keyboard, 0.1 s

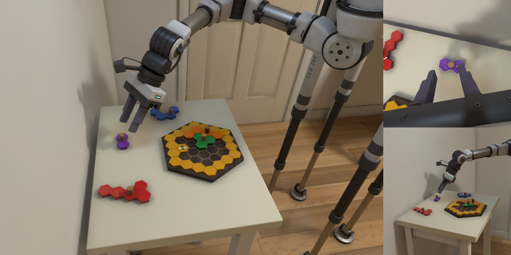R -144 474 590, -42 85 -32, -61 0 79, 40. Camera 1390, 3 63 77, 100 -4 0

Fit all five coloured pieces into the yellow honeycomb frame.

> a2 f1 s1 q1
